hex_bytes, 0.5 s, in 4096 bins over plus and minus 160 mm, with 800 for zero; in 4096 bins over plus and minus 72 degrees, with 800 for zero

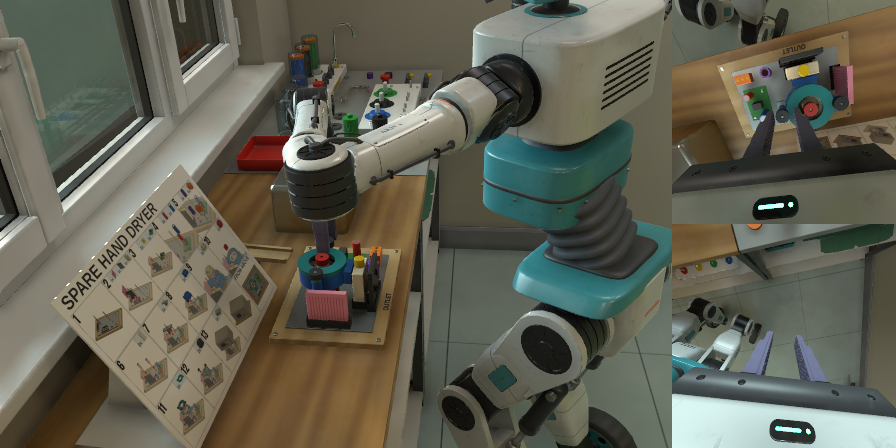R 402 553 1599, 0 100 0, 50 0 87, 40. L -67 654 1087, 0 100 0, -27 0 -96, 35. Base. Camera 764, -4 50 87, 100 8 0

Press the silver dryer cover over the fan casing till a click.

8E36B183A80A809A0EFF57CF7AF6C78058057CFB93800800800
